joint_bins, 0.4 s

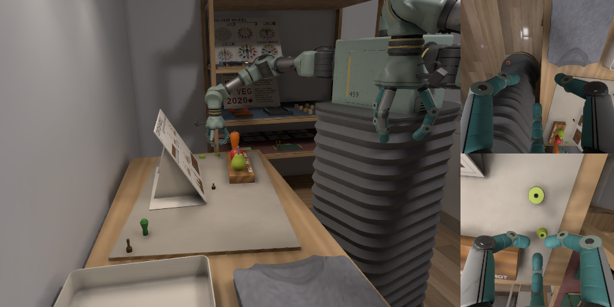R joints 90 94 -120 75 -101 71 -85, 262 -701 868, 0 0 -100, -73 -69 0, 26, tips 0 -21 133, 19 11 132, -18 11 133. L joints 96 58 -69 131 -121 136 36, 347 259 1141, 0 0 -100, 98 17 0, 66, tips 0 41 146, 36 -21 146, -35 -20 146. Torso joints 428. Base. Camera 948 644 1306, -47 -83 -30, -87 50 -3

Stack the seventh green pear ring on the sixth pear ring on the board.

128 129 130 128 126 130 138 47 128 128 128 128 128 128 128 128 128 128 128 128 128 128 128 128 118 128 128 128 128 128 128 128 128 128 128 128 128 128
